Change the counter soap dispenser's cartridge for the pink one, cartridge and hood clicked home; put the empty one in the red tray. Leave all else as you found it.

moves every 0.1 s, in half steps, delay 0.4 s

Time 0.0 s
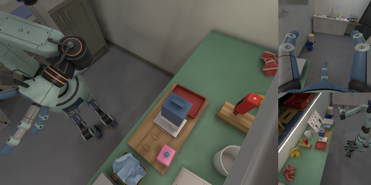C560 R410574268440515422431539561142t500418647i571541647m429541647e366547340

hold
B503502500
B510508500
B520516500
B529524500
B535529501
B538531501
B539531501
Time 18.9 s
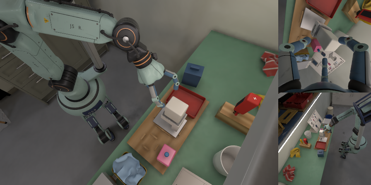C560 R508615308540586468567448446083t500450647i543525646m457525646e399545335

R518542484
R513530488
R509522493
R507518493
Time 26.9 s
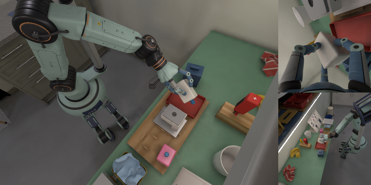C560 R533637323563561452513553584046t500481646i534518646m468517646e423552339

R510544515456468522500
R508544511466478517500
R505540505479486511500
R502534502
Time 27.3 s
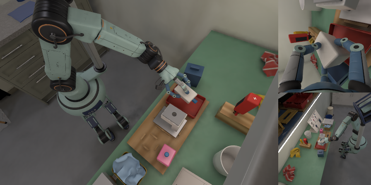C560 R536646327567554449479579557046t500481646i534518646m468517646e431556341

R500530500498498500500
R498524500
R500516500
R500514500
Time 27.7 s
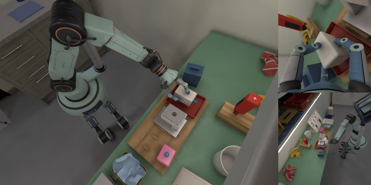C560 R538655329569550448460587531046t500481646i534518646m468517646e439561344

R500514500
hold
Rt500513494i479492493m522493492
hold
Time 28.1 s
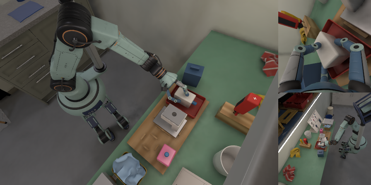C560 R538660329570549448460587529046t500481646i534518646m468517646e442563344

hold
R500506500
R500502500t500510496i484494496m516494495
Rt500503499i494498499m506498499
R500502500t500499500i501500500m499500500
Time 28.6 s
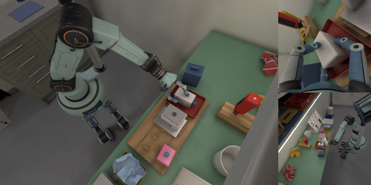C560 R538661329570548448461587529047t500479646i534517646m468515646e442564344

Rt500497500i503501500m498501500
Rt500495500i504503500m496503500
Rt500477500i511509500m489509500
Rt500474499i509508500
Rt500483500i503504501m496505501
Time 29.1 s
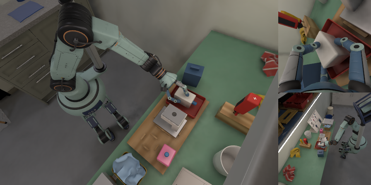C560 R538661329570549448461587529049t500478646i535517646m466516646e442564344

Rt500497500i496499500m504500500
Ri494497500m506498500
hold
Rt500501500m502499500
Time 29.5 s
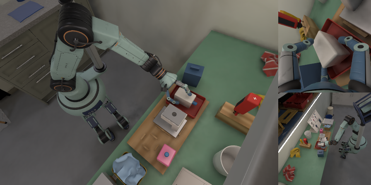C560 R538661329570549448460587529081t500455646i544525646m457523646e442564344

hold
R500496500t500494500i505503500m494504500
R493480507t500487500i511507500m488507500
R481460513502502500500
R468438514508506497500t500492500
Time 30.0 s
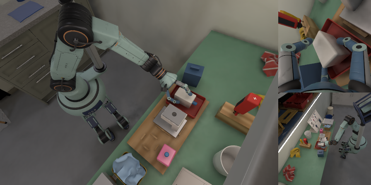C560 R538661329570550448460587529073t500455646i539522646m462522646e442564344

R457424512517512492500
R454422500534522483500
R456432488546532480500
R459446477551538477500
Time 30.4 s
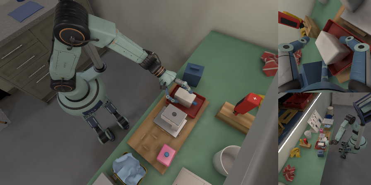C560 R537657330570550448460587530093t500445646i547527646m453527646e439561344

R462456471553540477500
R465464464551540477500
R464468458551540477500
R465474452549542477500
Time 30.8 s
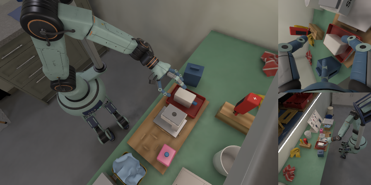C560 R527641331567554450476581554099t500442647i550529646m450529646e422551341

R465478448550544479500
R466484444548546480500
R468486442546546482500
R470492439546546482500
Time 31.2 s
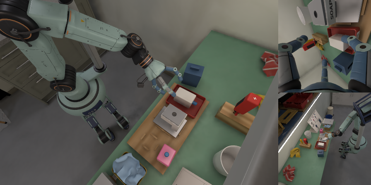C560 R519633323563562453509554584099t500442647i550529646m450529646e409547337

R469496435546548482500
R471498435544550482500
R473502433544552482500
R475506435542552484500
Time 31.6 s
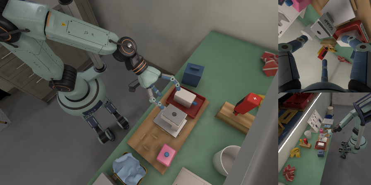C560 R512630313559568456540522589099t500442647i550529646m450529646e399545335

R477510434542552484500
R479514436540552485500
R484516438539554487500
R486520439539556487500
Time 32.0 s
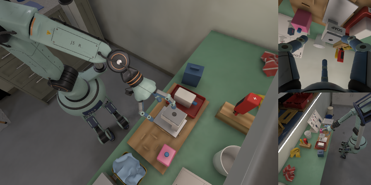C560 R505630298553575461573482566099t500442647i550529646m450529646e395544335

R488524441539556487500
R491526447537556489500
R495530448535556489500
R500538452529552490500
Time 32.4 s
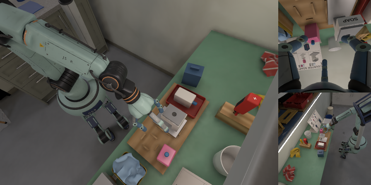C560 R500632284548581466588458524099t500442647i550529646m450529646e398545334

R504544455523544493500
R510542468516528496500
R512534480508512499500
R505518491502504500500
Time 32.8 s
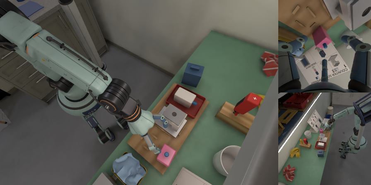C560 R499638272542586471583451473099t500442647i550529646m450529646e405547329

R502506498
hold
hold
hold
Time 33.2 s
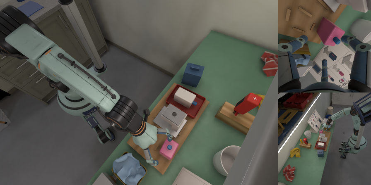C560 R500647265538589473572454449099t500442647i550529646m450529646e412551323

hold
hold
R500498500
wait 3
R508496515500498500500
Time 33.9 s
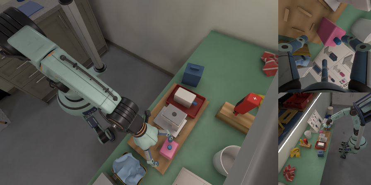C560 R500648265538588473572453449099t500442647i550529646m450529646e413551323

R514494530500496500500
R516500530500494500500
R515506520
R509506509
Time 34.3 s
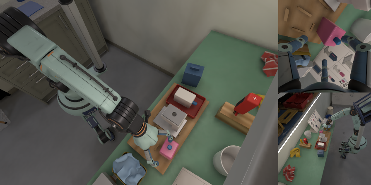C560 R501647265538588473572453449099t500442647i550529646m450529646e413551323

hold
hold
R500500500
hold
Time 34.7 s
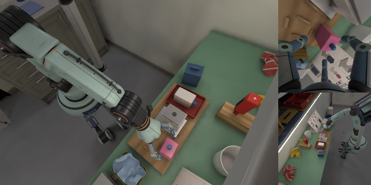C560 R504647271539588474574453451099t500442647i550529646m450529646e413551324

hold
R509520495
R517540488
R522550483
R522550485
R517544488
R513532490t500507500i495497500m505497500
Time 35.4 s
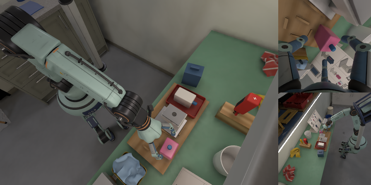C560 R505649271539588474574453451099t500442647i550529646m450529646e415552323

R509522493
R507516495m505497500
R504510497i495497500m505497500
Ri495497500m505497500
